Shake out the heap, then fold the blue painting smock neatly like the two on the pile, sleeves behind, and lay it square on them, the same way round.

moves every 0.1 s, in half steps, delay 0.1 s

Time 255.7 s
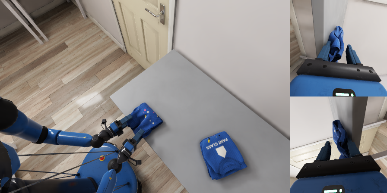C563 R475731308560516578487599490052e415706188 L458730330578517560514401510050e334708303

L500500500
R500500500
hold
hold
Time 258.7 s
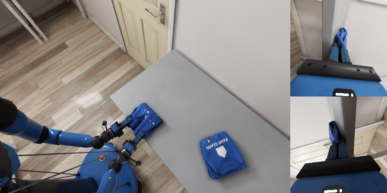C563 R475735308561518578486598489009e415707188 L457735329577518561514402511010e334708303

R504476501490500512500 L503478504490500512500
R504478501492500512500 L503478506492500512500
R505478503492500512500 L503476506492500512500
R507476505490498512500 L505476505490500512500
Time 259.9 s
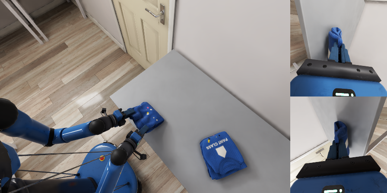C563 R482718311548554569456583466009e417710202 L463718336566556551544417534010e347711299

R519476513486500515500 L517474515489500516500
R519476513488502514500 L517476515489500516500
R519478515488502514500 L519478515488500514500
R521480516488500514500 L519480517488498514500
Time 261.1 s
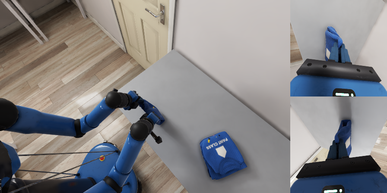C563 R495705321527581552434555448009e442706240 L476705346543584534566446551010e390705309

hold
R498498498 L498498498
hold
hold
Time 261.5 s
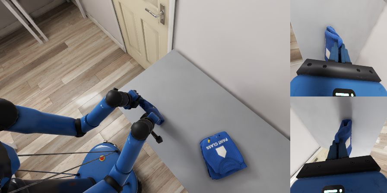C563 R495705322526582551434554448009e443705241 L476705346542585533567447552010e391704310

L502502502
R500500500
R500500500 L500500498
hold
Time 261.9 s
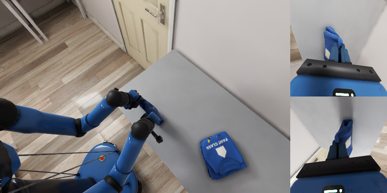C563 R496705322526582551434553448009e443705241 L477705347542585533567447552010e391704310

hold
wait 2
R500496500 L498496500
R500486500e500486502 L498486500e500486500
R500470498e500470502 L500470500e500470500
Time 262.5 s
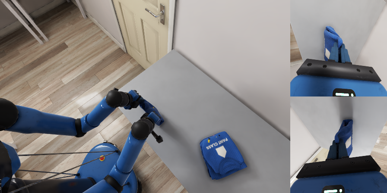C563 R496705322526582551434553448009e443705241 L476705347542585533567447552010e391704310

R500458498e500460502 L500458500e502460502
R498450498e505456507 L498450500e507456503
R498450500e505456507 L498450500e507456503
R500456500e503458504 L500456500e504458501
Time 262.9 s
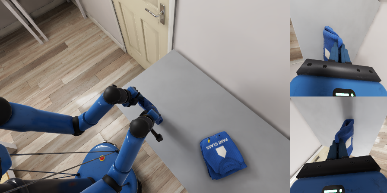C563 R496695322526582551434554448009e443698241 L476695347542585533567447552010e392696310

R500462500e500460502 L500460500e502460500
R500462500e500460502 L500460500e500460500
R500462498e500460500 L500462500e500460500
R500460498e500460500 L500462498e500460500
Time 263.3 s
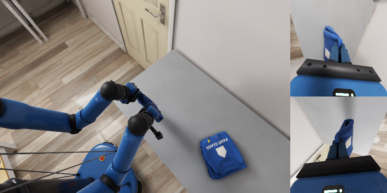C563 R496686322526582551434553448009e443689242 L476686347542585533567447552010e392688310

R500458500e500460502 L498460498e500460500
R500460500e500460502 L498458500e500460500
R500466500e500460498 L500464500e498460500
R500476498e495464495 L500476500e493464497
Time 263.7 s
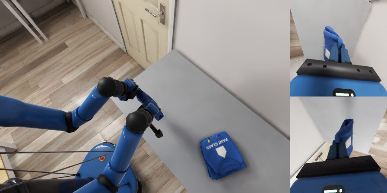C563 R496677322526582551434554448009e444680242 L476677347542585533567447552010e392679310

R500488498 L500490500
hold
hold
hold
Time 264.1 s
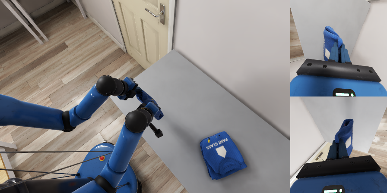C563 R496675322526582551434553448009e443675240 L476676347542585533567447552010e391674310

hold
hold
hold
hold
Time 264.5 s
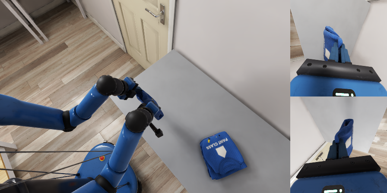C563 R496675322526582551434553448009e443675241 L477675347542585533567447552010e391674310

hold
hold
hold
hold
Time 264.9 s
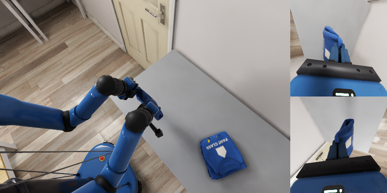C563 R496675322526582551434554448009e443675241 L477675347542585533567447552010e391674310

hold
hold
hold
hold
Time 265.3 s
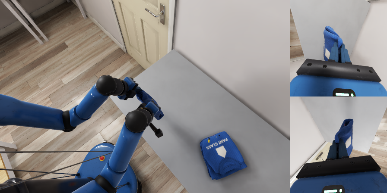C563 R496675322526582551434554448009e443675241 L477675347542585533567447552010e391674310

R500500500
Re497492496 Le494492499
Re494484491 L498500500e489484496
R498500498e492480489 Le485480495
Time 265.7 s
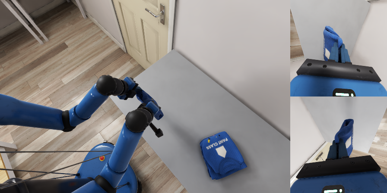C563 R496675322526582551434554448009e443675240 L477675347542585533567447552010e391674310

R498502498e490478488 Le485478495
Re489472486 L500500498e483474495
Re489468484 Le480470493
Re489466484 Le480466493
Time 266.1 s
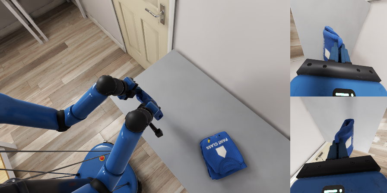C563 R496675322526582551434553448009e440670237 L476676347542585533567447552010e387669309

Re489464486 Le481466495
Re489464486 Le483466495
Re490464488 Le485466495
Re492466487 L498498500e485466497
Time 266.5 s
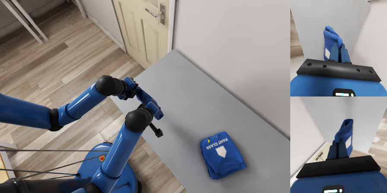C563 R496675322526582551434553447009e438662234 L477676347542585533567447552010e383661307

Re492468489 Le487470496
R500498498e495472493 Le491474498
R500498498e495478495 Le493478497
Re497482496 Le496484499
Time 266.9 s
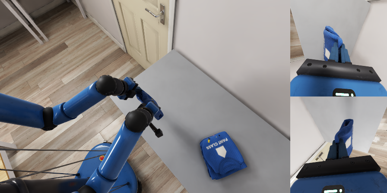C563 R496675322526582551434553447009e436655232 L476675347542585533567447552010e380655307

hold
hold
hold
R500496500 L500496500
hold
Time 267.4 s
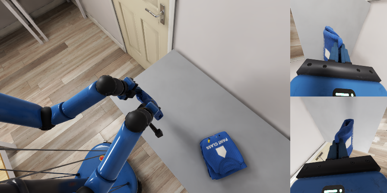C563 R496675322526582551434553447009e436653231 L476676347542585533567447552010e379653306

hold
R492504501495508507500 L499504506499506504500
R484510503494516511500 L498510513498514509500
R482512503494516513500 L497512515496516511500
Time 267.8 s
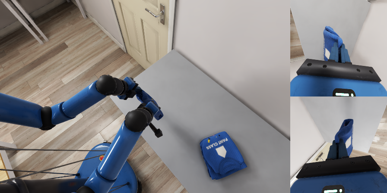C563 R495676322525583550431551449009e436653232 L476676347542585532568448551010e380652307

R482512503492516514500 L497510515496516511500
R482510503492516514500 L497510515496516511500
R482510503494516513500 L497510515498516509500
R482510503494516513500 L496510513498516509500
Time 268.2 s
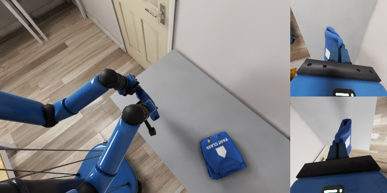C563 R491678323522588542421542456008e437652234 L476678351538589524578455543010e383651309

R480510504492516514500 L496508513498516511500
R480508504492516514500 L496508511496516511500
R480508504494518513500 L496508513496516511500
R478508504494518513500 L496508511496516511500
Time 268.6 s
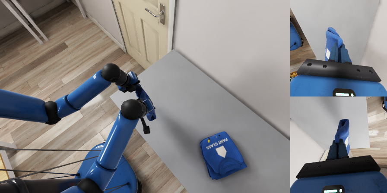C563 R487681324518592536412531464008e437651238 L475681353534592518586462534010e385650312

R479508506495516515500 L496506511498516509500
R481506506497516515500 L494506511499516508500
R479506506499516514500 L494504511502516510500
R477506506501516516500 L496506511502516510500
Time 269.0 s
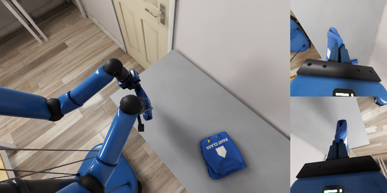C563 R483683325513594530405520476008e438651240 L474683356530595512592468524010e388649315

R477506506501516516500 L496506511502516510500
R477506508501516516500 L496506511501516508500
R479506510501516516500 L496504511501516508500
R479504508501516516500 L494506511500516510500
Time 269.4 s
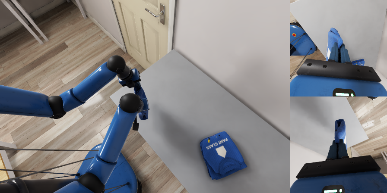C563 R478684327506595530402511486008e438650242 L474684358525596510596474514010e391647317

R477504508501516514500 L494504511500516510500
R477504508501516514500 L496504509501518508500
R477504508501516516500 L496504509501518508500
R476504511501516516500 L494504509502516510500
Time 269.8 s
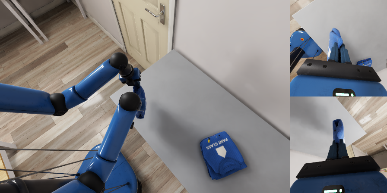C563 R473686329498595530400498500008e438650243 L473686361519598507598481500010e393646319

R476504511503516516500 L496504509502516510500
R476504511503516516500 L496504509501516508500
R477504508501516516500 L494504509501516508500
R477502510501516516500 L494502509501516508500
